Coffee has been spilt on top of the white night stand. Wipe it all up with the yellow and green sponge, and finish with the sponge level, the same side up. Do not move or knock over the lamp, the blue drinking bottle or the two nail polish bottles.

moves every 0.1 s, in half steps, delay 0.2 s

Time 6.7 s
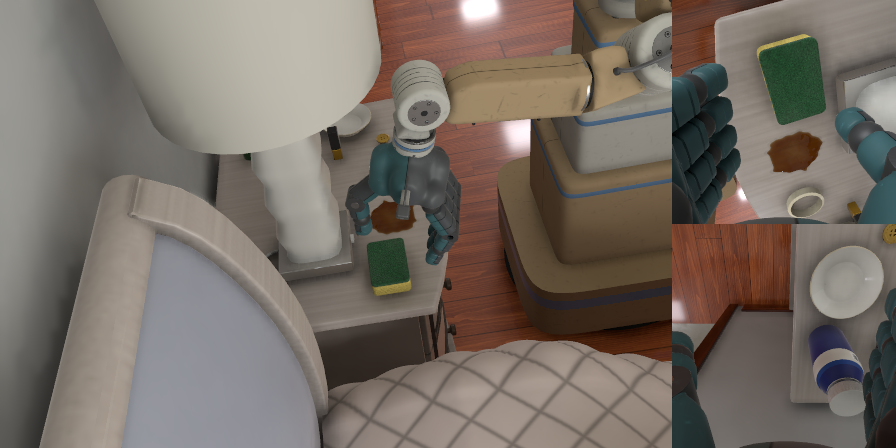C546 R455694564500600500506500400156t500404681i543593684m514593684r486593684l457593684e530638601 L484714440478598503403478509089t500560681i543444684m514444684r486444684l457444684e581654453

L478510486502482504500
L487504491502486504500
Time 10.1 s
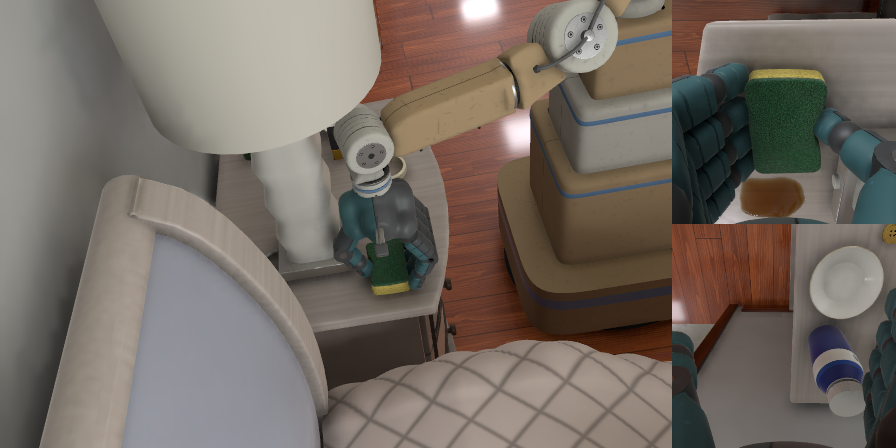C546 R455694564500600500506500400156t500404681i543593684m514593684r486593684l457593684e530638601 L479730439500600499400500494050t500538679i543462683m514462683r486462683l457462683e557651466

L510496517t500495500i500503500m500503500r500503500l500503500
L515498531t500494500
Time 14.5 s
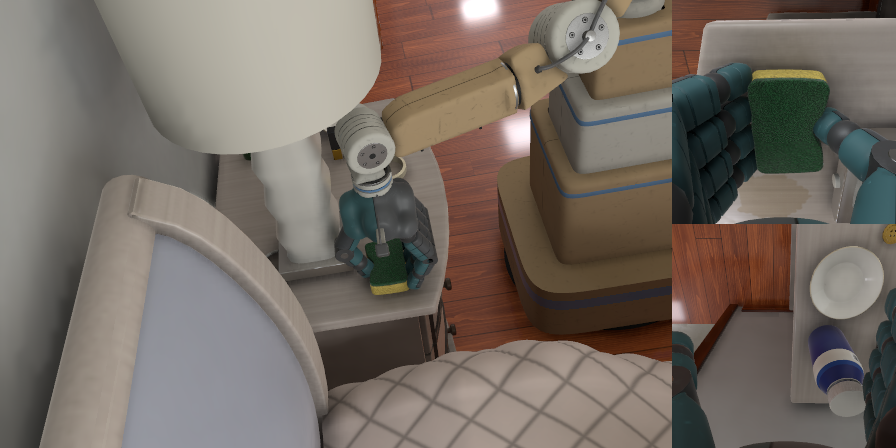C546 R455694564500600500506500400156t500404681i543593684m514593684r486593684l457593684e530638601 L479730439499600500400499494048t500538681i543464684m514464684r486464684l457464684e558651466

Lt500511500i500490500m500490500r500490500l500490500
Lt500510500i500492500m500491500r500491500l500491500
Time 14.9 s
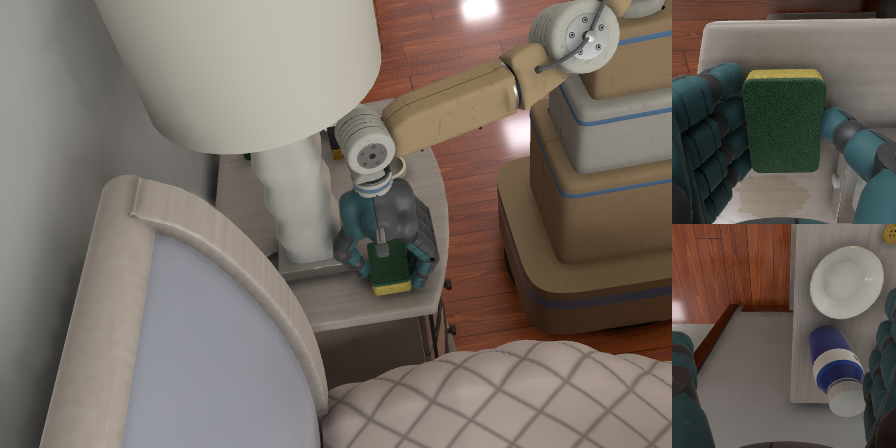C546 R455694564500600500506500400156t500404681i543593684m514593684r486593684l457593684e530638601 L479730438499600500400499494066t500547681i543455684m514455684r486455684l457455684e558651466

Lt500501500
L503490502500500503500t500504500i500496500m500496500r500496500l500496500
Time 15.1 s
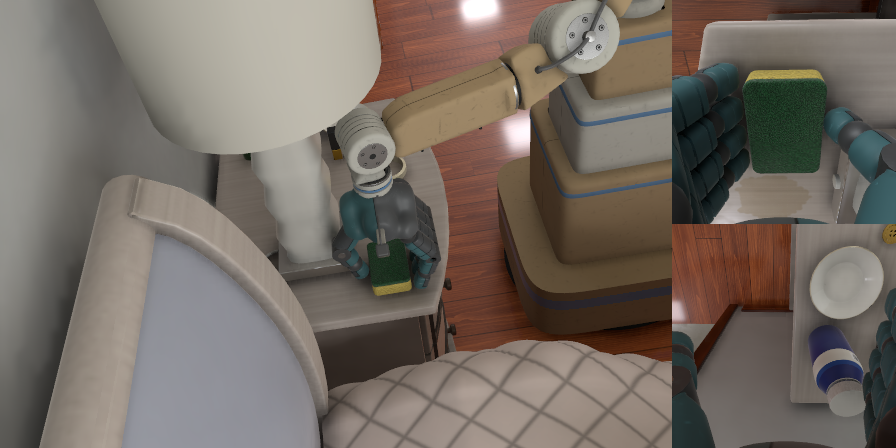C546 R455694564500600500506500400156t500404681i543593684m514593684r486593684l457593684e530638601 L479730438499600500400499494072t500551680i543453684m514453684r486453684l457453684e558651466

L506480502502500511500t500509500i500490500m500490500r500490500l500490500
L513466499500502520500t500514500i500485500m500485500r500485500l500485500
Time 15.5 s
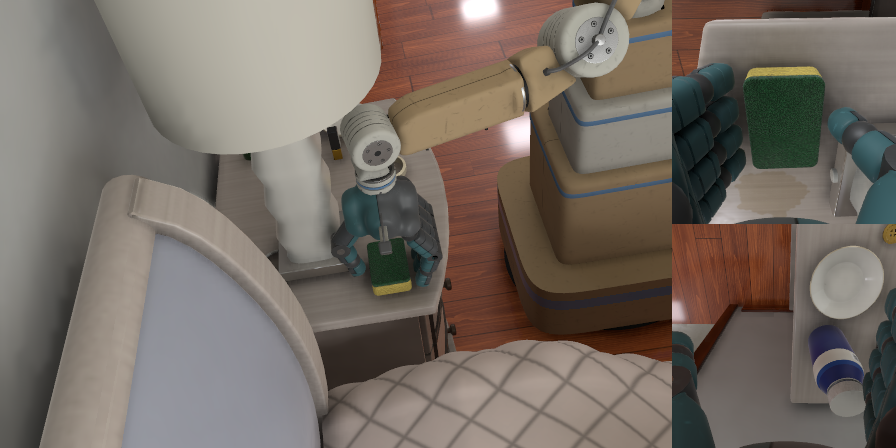C546 R455694564500600500506500400156t500404681i543593684m514593684r486593684l457593684e530638601 L480727438492600500400492495086t500557681i543445684m514445684r486445684l457445684e565654462

L548448495500516520500
L561448495498524513500
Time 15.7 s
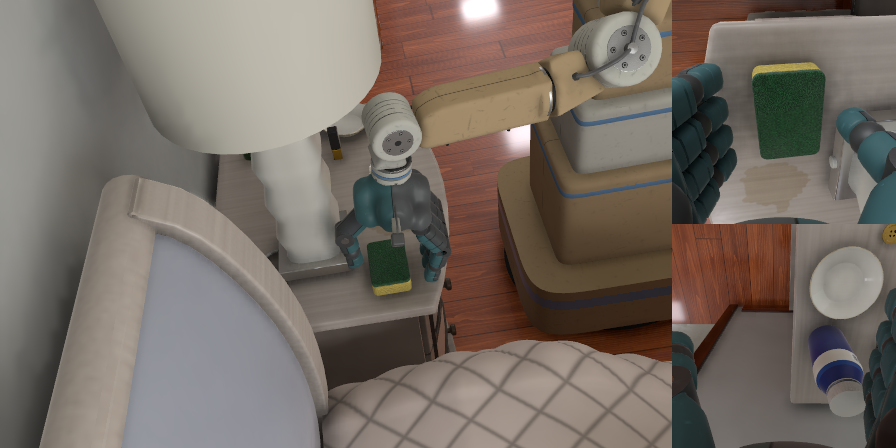C546 R456694564500600500506500400156t500404681i543593684m514593684r486593684l457593684e530638601 L482723438485599500401485496098t500563681i543439684m514439684r486439684l457439684e571655460

L579452494497528508500
L585454493495528504500
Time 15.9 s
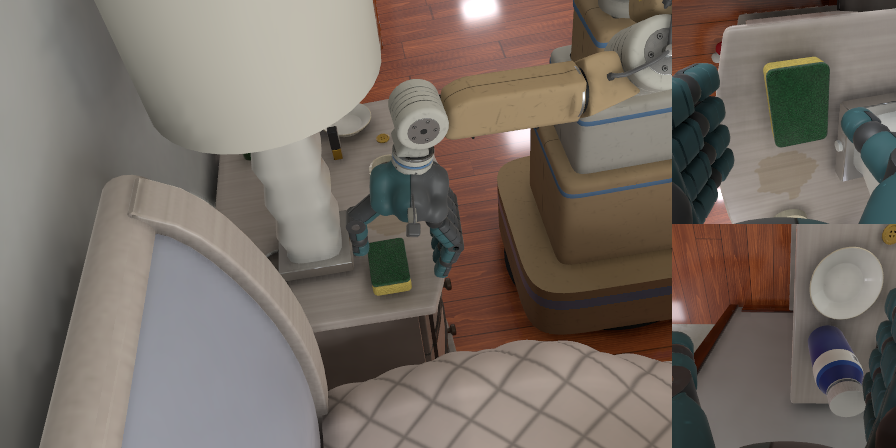C546 R456694564500600500506500400156t500404681i543593684m514593684r486593684l457593684e530638601 L489717438478598501403478506103t500566681i543437684m514437684r486437684l457437684e586655451

L579460494495526504500
L562466496496522502500
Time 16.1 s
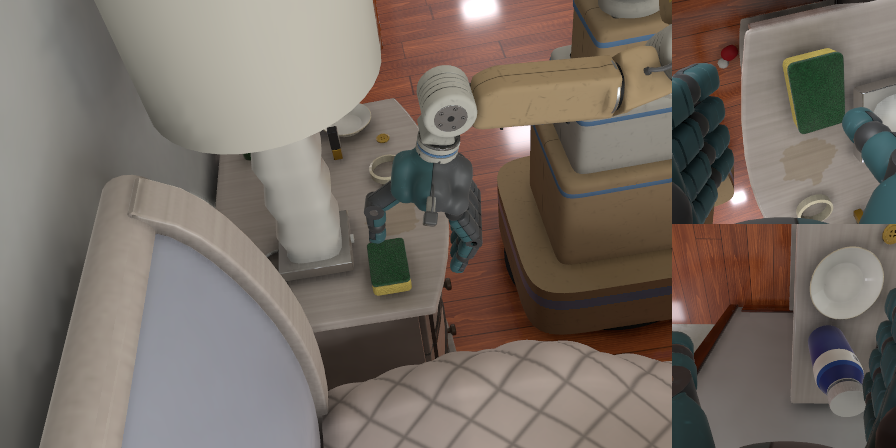C546 R455694564500600500506500400156t500404681i543593684m514593684r486593684l457593684e530638601 L496713437477597501404477514104t500566681i543437684m514437684r486437684l457437684e592653448

L542476496497514500500
L524484498500508500500
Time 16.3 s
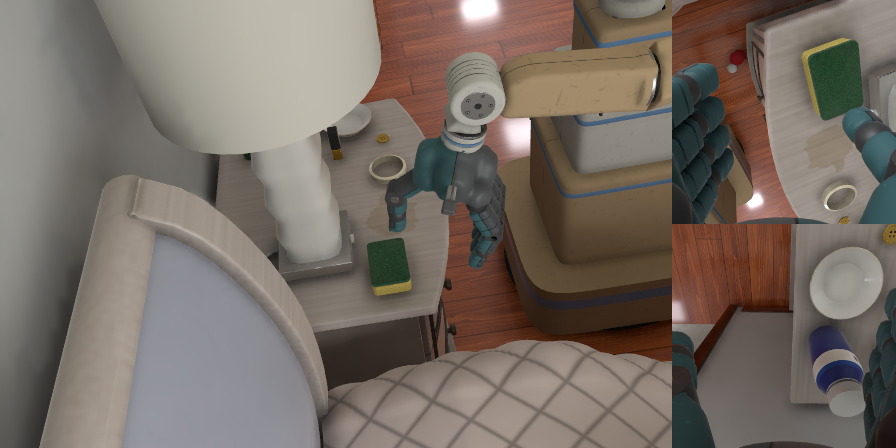C546 R456694564500600500506500400156t500404681i543593684m514593684r486593684l457593684e530638601 L505709437475597501406476525104t500567681i543437684m514437684r486437684l457437684e605646440

L512492501
hold
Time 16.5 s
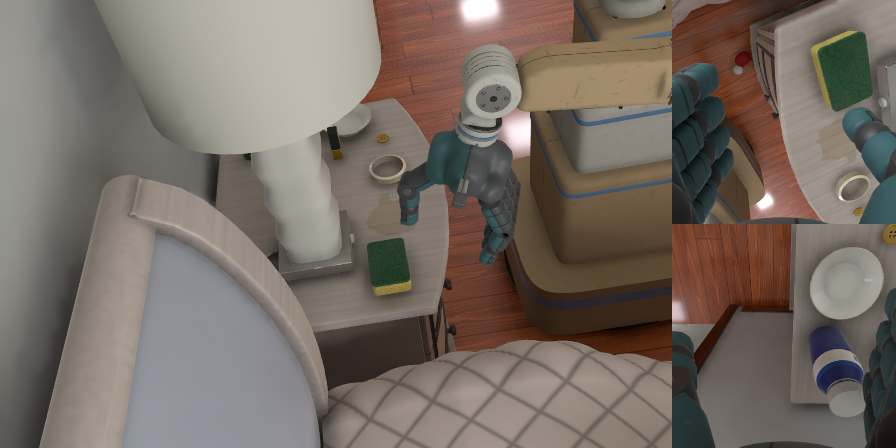C546 R456694564500600500506500400156t500404681i543593684m514593684r486593684l457593684e529638601 L508707436475597501407476528104t500567681i543437684m514437684r486437684l457437684e607643438

hold
L503496500
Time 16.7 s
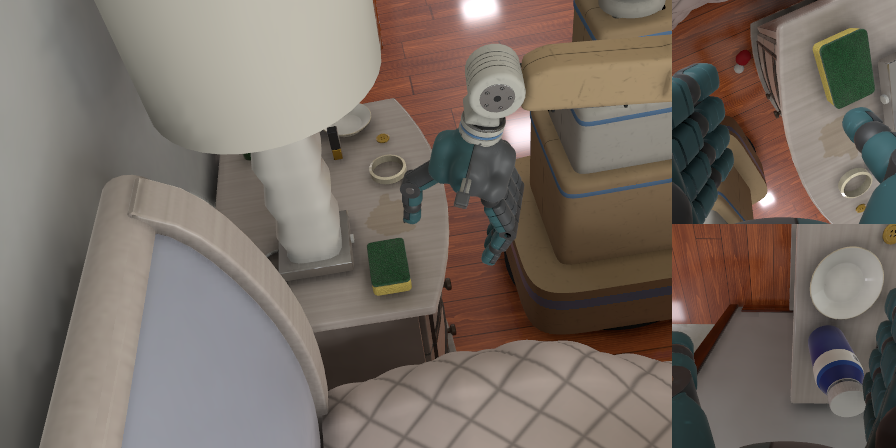C546 R455694564500600500506500400156t500404681i543593684m514593684r486593684l457593684e529638601 L508707436475597502407476528104t500567681i543437684m514437684r486437684l457437684e608643438

hold
hold
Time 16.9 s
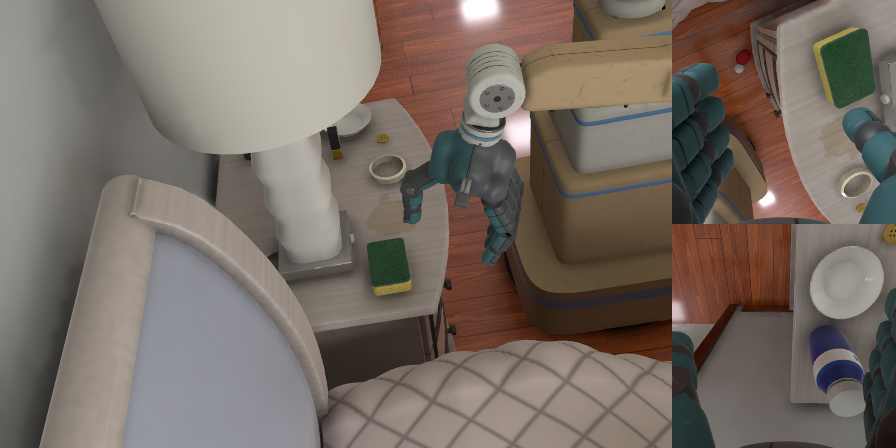C546 R455694564500600500506500400156t500404681i543593684m514593684r486593684l457593684e530638601 L508707436475597502407476528104t500567681i543437684m514437684r486437684l457437684e608643438

hold
hold
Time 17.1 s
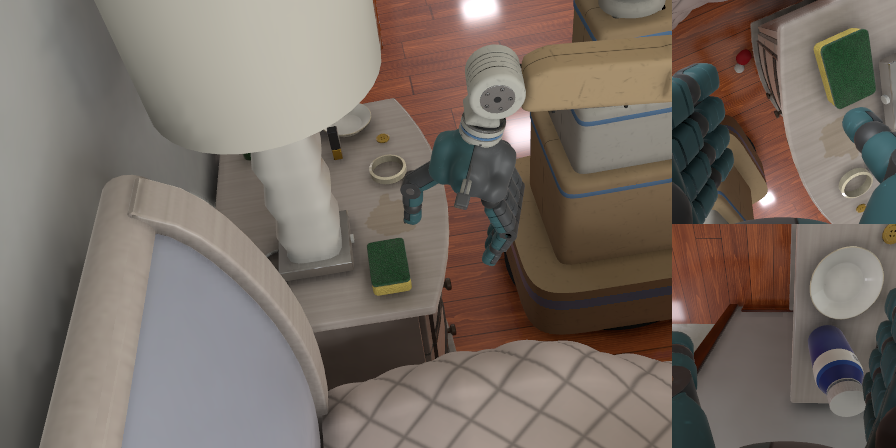C546 R456694564500600500506500400156t500404681i543593684m514593684r486593684l457593684e530638601 L508708436475597502407476528104t500567681i543437684m514437684r486437684l457437684e608643438

hold
hold
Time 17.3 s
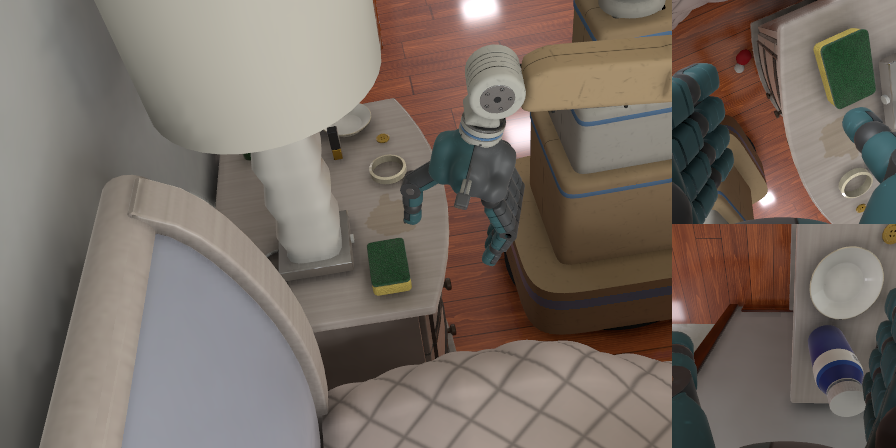C546 R456694564500600500506500400156t500404681i543593684m514593684r486593684l457593684e530638601 L508708436475597502407476528104t500567681i543437684m514437684r486437684l457437684e608643438

hold
hold
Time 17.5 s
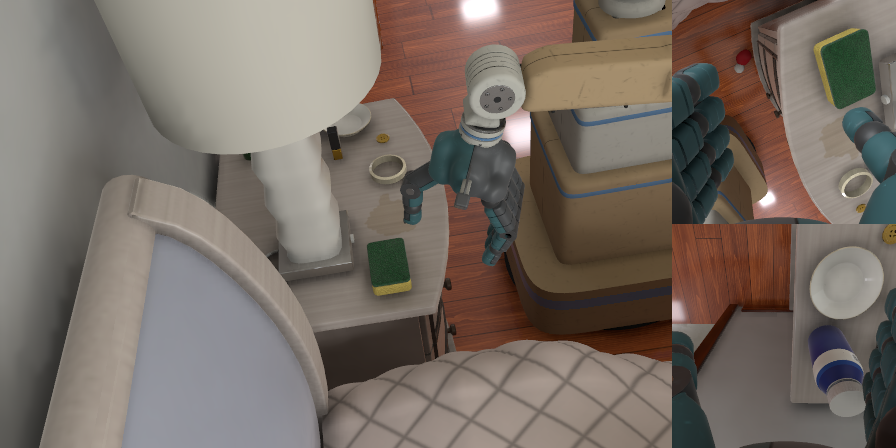C546 R456694564500600500506500400156t500404681i543593684m514593684r486593684l457593684e530638601 L508707436475597502407476528104t500567681i543437684m514437684r486437684l457437684e608643438

hold
hold
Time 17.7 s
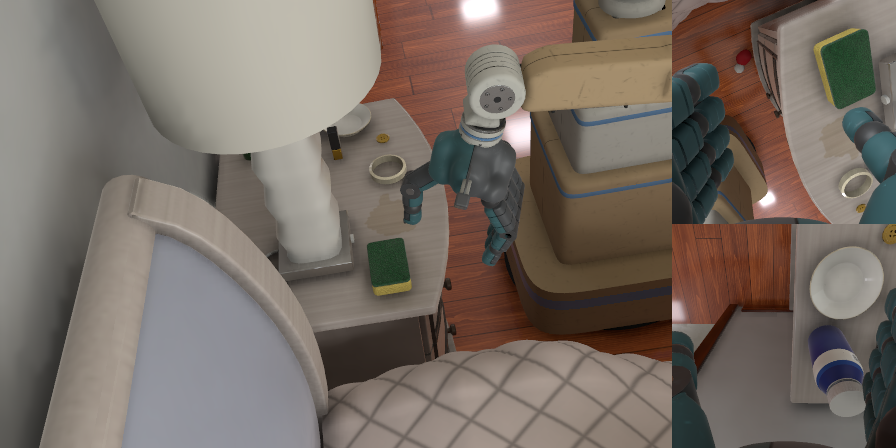C546 R456694564500600500506500400156t500404681i543593684m514593684r486593684l457593684e530638601 L508707436475597502407476528104t500567681i543437684m514437684r486437684l457437684e608643438

hold
hold
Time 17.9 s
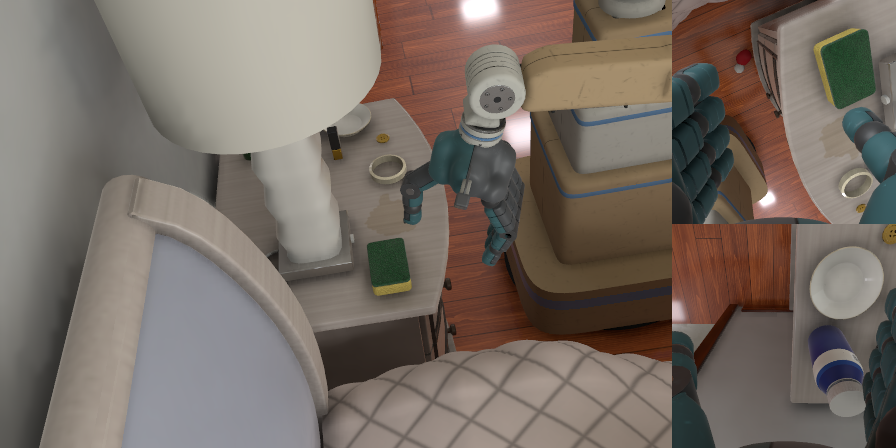C546 R456694564500600500506500400156t500404681i543593684m514593684r486593684l457593684e530638601 L508708436475597502407476528104t500567681i543437684m514437684r486437684l457437684e608643438

hold
hold
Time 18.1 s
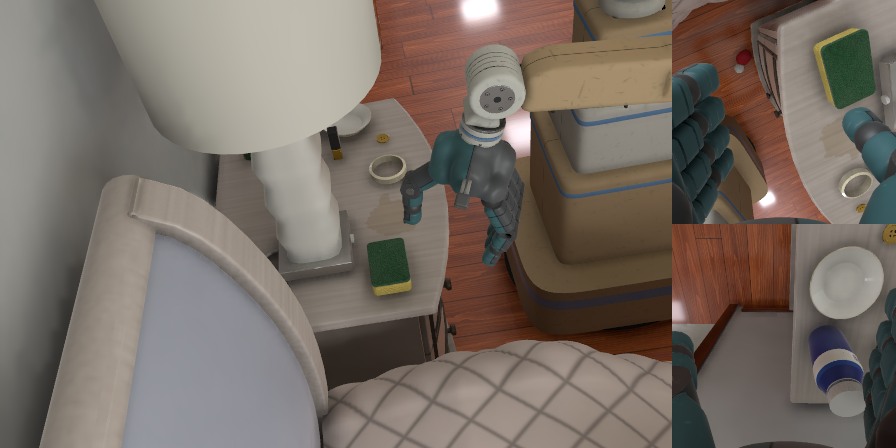C546 R456694564500600500506500400156t500404681i543593684m514593684r486593684l457593684e530638601 L508708436475597502407476528104t500567681i543437684m514437684r486437684l457437684e608643438

done
